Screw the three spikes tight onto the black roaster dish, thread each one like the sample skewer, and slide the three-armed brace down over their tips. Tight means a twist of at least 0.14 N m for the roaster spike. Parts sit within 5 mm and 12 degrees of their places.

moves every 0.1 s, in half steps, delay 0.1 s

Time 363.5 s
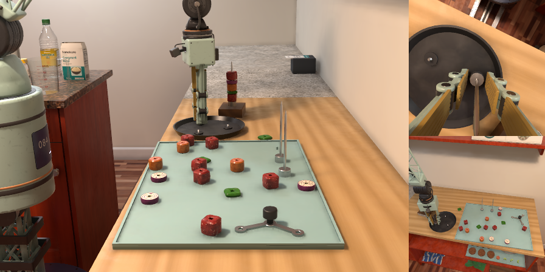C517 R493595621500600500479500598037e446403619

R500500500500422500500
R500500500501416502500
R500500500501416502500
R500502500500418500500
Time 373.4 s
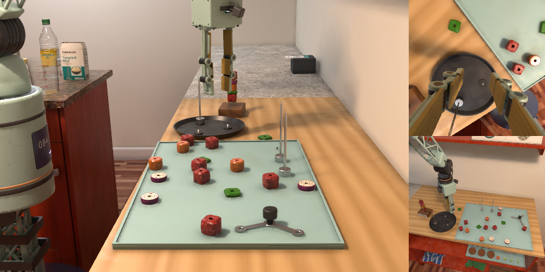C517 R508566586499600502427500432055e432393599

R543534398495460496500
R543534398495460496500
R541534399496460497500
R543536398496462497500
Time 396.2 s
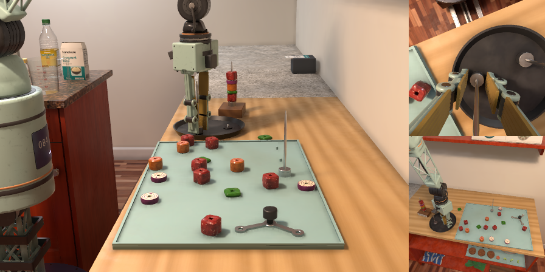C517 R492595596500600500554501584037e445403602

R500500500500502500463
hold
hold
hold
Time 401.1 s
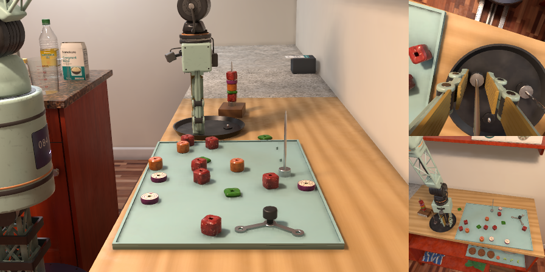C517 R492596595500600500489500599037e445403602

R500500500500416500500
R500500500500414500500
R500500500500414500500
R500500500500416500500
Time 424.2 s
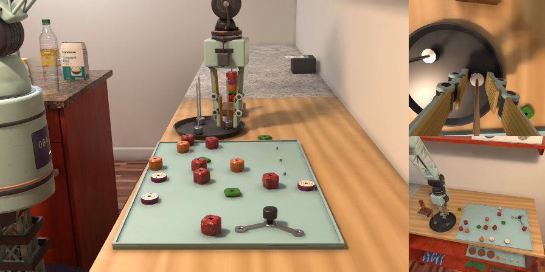C517 R515595607500600500599500483037e454410610

R500500500500418500500
R500500500500418500500
R500500500500418500500
R500500500500418500500
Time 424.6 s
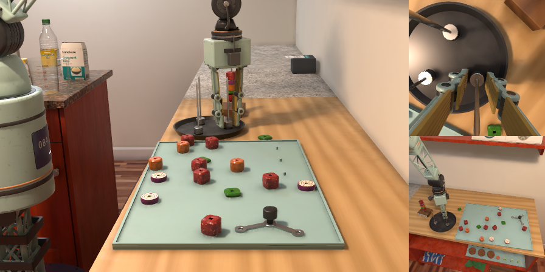C517 R515595607500600500591500542037e454410610

R500500500500418500500
R500498500500418500500
R500498500500438500500
R500500500500470500500
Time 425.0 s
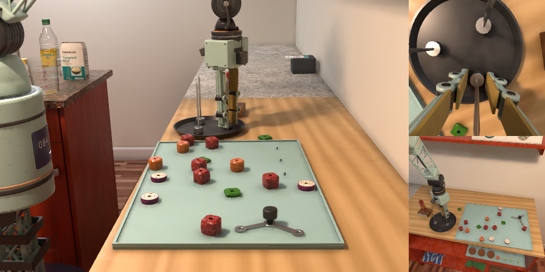C517 R515595607500600500550500586037e454410610

hold
R500500500500502500463
hold
R500500500
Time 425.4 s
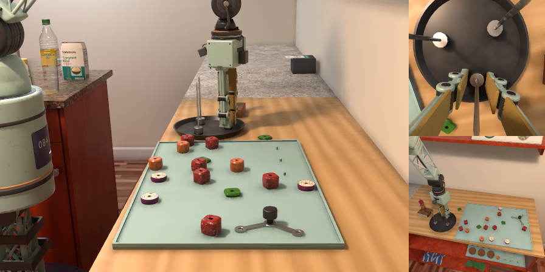C517 R515595607500600500538500592037e454410610

hold
hold
hold
R500502500500534500500
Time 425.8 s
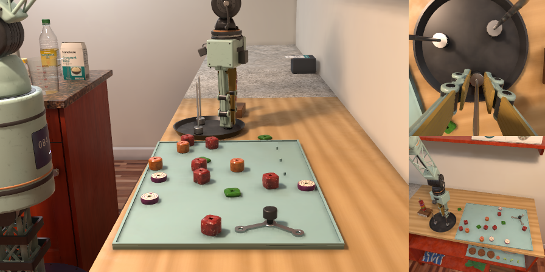C517 R515595607500600500539500592026e454410610

R500502500500566500500
R500502500500582500500
R500502500500584500500
R500502500500584500500
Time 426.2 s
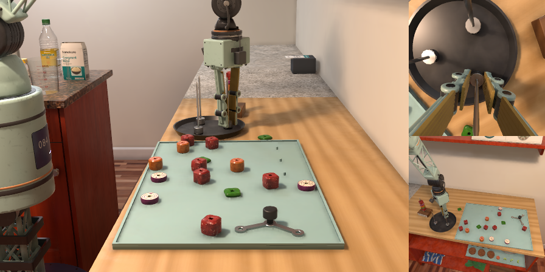C517 R515595607500600500576500565026e454410610

R500502500500582500500
R500502500500582500500
R500502500500584500500
R500502500500584500500
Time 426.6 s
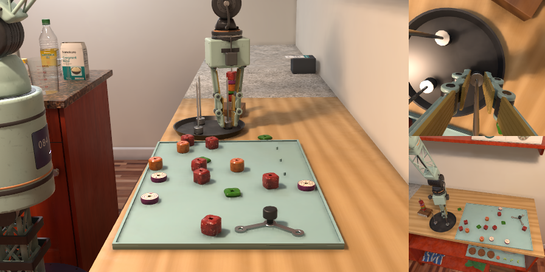C517 R515595607500600500599500511026e454410610

R500502500500584500500
R500502500500584500500
R500502500500584500500
R500502500500582500500
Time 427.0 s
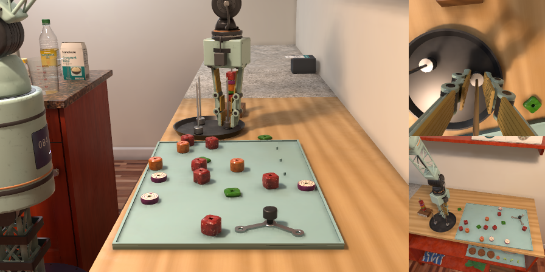C517 R515595607500600500587500452026e454410610

R500502500500582500500
R500502500500584500500
R500502500500584500500
R500502500500584500500
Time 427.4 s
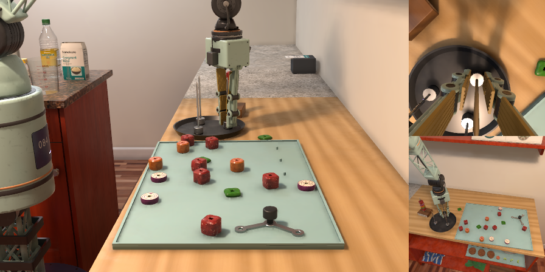C517 R515595607500600500544500410026e454410610

R500502500500582500500
R500502500498582501500
R500502500498584501500
R500502500500584500500
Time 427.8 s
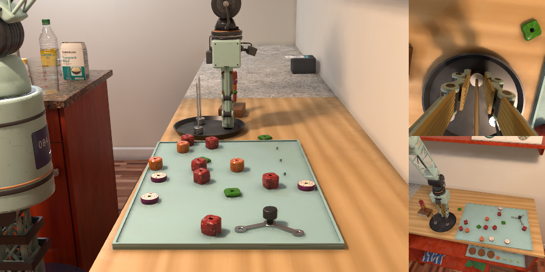C517 R515595607500600500485500401026e454410610

R500502500500582500500
R500502500500582500500
R500502500500582500500
R500502500500584500500
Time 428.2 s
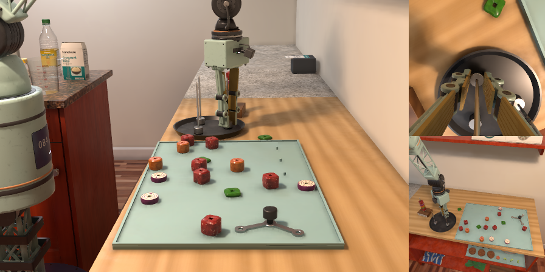C517 R515595607500600500431500427026e454410610

R500502500500582500500
R500502500500582500500
R500502500500582500500
R500502500500582500500
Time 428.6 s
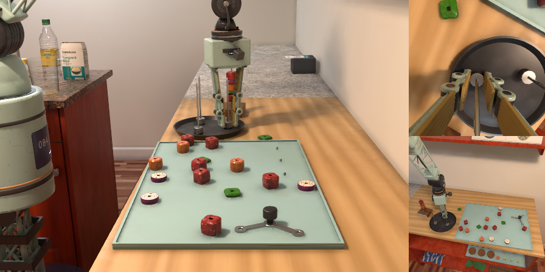C517 R515595607500600500402500479026e454410610

R500502500500584500500
R500502500500584500500
R500502500500582500500
R500502500500582500500
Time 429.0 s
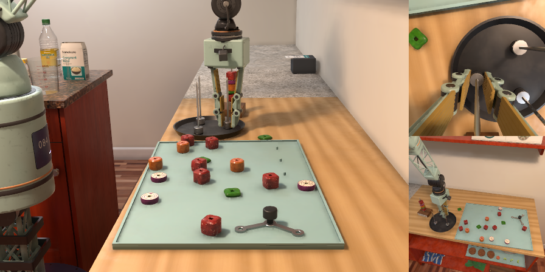C517 R515595607500600500408500539026e454410610

R500502500500582500500
R500502500500582500500
R500502500500582500500
R500502500500584500500
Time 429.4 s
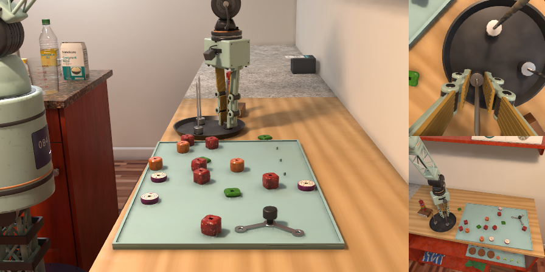C517 R515595607500600500447500585026e454410610

R500502500500572500510
R500502500500542500500
hold
hold
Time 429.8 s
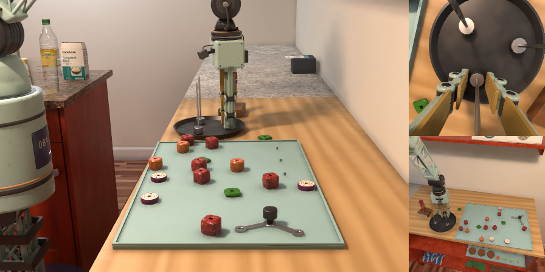C517 R515596607500600500486500599037e454410610

R500498500500490500500
R500498500500460500500
R500500500500430500500
R500500500500418500500
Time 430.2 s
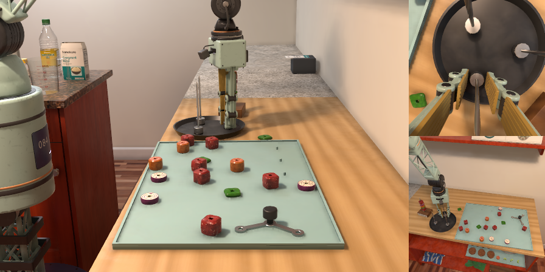C517 R515595607500600500467500595037e454410610

R500500500500416500500
R500500500500416500500
R500500500500418500500
R500500500500418500500
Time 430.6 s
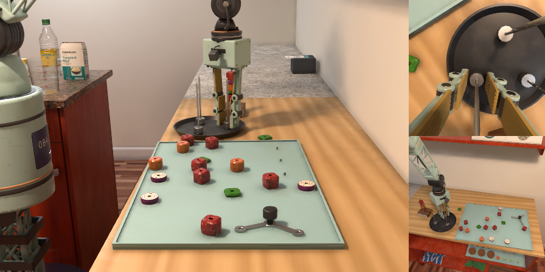C517 R515596607500600500419500558037e454410610

R500500500500418500500
R500500500500418500500
R500500500500418500500
R500500500500418500500
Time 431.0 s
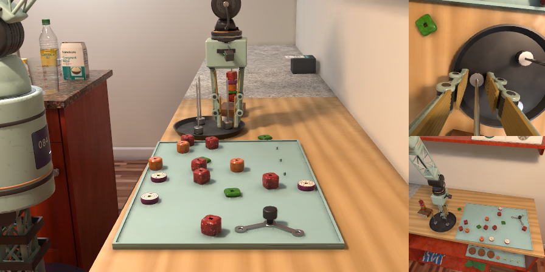C517 R515595607500600500400500502037e454410610

R500500500500418500500
R500500500500418500500
R500500500500418500500
R500500500500416500500
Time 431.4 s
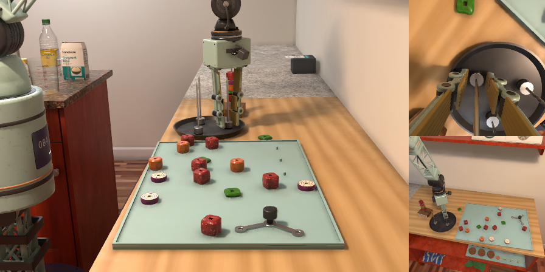C517 R515595607500600500417500445037e454410610

R500500500500416500500
R500500500500418500500
R500500500500418500500
R500500500500418500500
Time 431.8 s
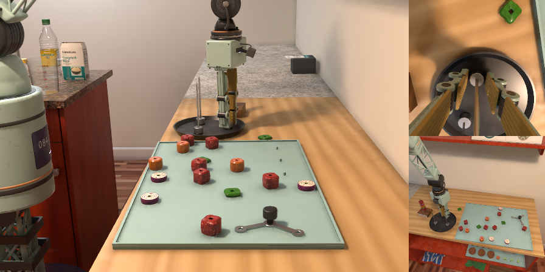C517 R515595607500600500464500407037e454410610

R500500500500418500500
R500500500500418500500
R500500500500418500500
R500500500500418500500
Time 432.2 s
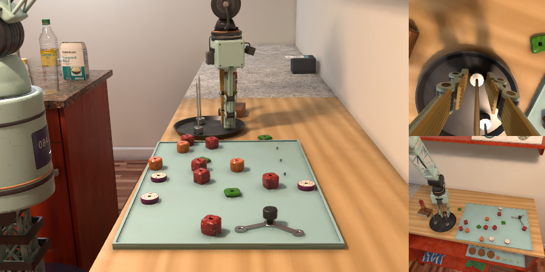C517 R515595607500600500523500403037e454410610

R500500500500418500500
R500500500500418500500
R500500500500418500500
R500500500500418500500
